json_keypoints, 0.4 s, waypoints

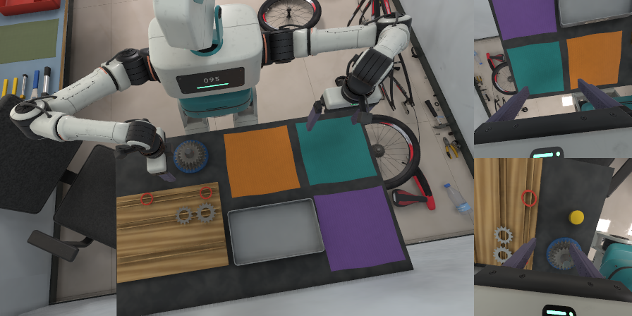R 342 -185 91, 0 0 -100, -100 -1 0, 88. L 329 339 218, 0 0 -100, 0 -100 0, 128. Base. Camera 635 23 939, -32 2 -95, 15 99 -3
{"right": {"points": [342.6, -186.0, 210.8, 396.1, -184.8, 90.7, 288.2, -185.9, 91.0]}, "left": {"points": [329.3, 339.4, 337.6, 329.4, 265.2, 217.7, 329.2, 413.2, 217.5]}, "base": [0.0, 0.0, 0.000]}

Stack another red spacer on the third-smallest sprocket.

{"right": {"points": [426.7, -289.2, 176.0, 462.9, -288.5, 55.9, 389.6, -288.6, 56.2]}, "left": {"points": [329.3, 339.4, 337.6, 329.3, 265.3, 217.7, 329.2, 413.3, 217.5]}, "base": [-0.1, 0.0, 0.000]}
